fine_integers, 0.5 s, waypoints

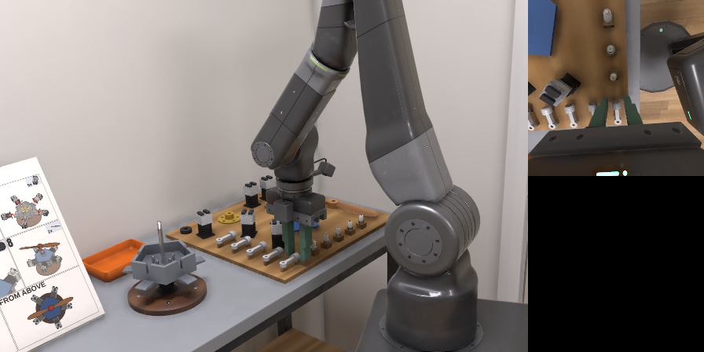R 324 -135 854, 0 0 -100, -91 41 0, 29. Base. Camera -26 988 1424, 32 -89 -33, -94 -32 -6
32393,-13519,85427,-17009,26364,34,2866,0,0,0

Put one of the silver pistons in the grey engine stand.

32443,-13492,85042,-17022,26343,9,0,2,-9,5
